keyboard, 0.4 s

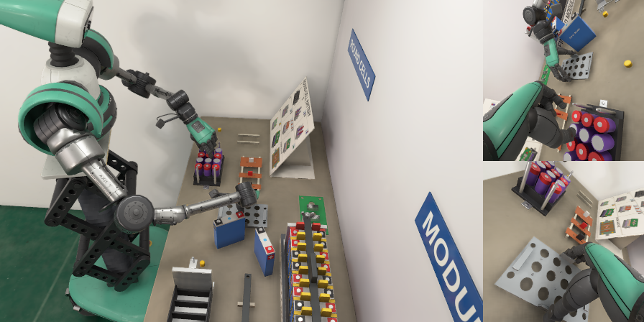R 18 961 843, 0 100 0, 8 0 100, 96, tips 15 -17 121, 21 108 123, 4 106 125, -13 107 121, -28 104 103. L -122 843 1031, 20 97 16, -66 1 75, 24, tips 15 -20 125, 15 -74 126, 7 -44 74, -10 -40 66, -21 -39 59. Base. Camera 1785, 1 65 76, 100 -1 0

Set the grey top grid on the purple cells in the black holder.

R> x4 thumb 0 11 3 index 0 -4 1 middle 0 -1 0 ring 1 -3 0 little 0 -1 0 L> x1
